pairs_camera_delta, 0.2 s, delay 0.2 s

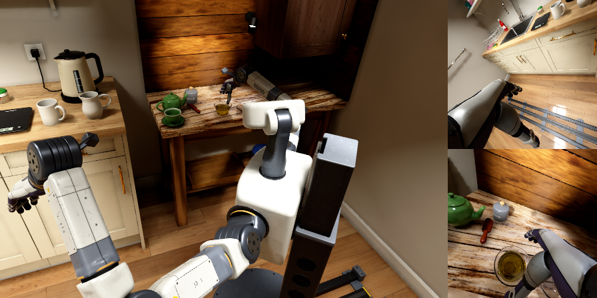R 5 -283 1692, -33 81 48, -23 -56 79, 96, tips 15 -21 118, 21 114 119, 4 115 120, -12 116 116, -28 113 96. L -399 140 704, -4 82 57, 92 25 -31, 96, tips 15 12 123, 21 -106 124, 4 -106 125, -13 -107 122, -28 -104 102. Base. Camera 838, 4 -82 -57

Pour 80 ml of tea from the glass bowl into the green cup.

R: position x=-10 y=+23 z=+11 rotation rx=-0.4 ry=+0.0 rz=-0.1 thumb thumb_x=+0 thumb_y=+2 thumb_z=+1 index index_x=+0 index_y=-1 index_z=+0 middle middle_x=+0 middle_y=-1 middle_z=+1 ring ring_x=+0 ring_y=-1 ring_z=+1 little little_x=+0 little_y=-2 little_z=+2 | L: position x=+0 y=+0 z=+0 | base forward=+0 left=+0 turn_left=+0.0
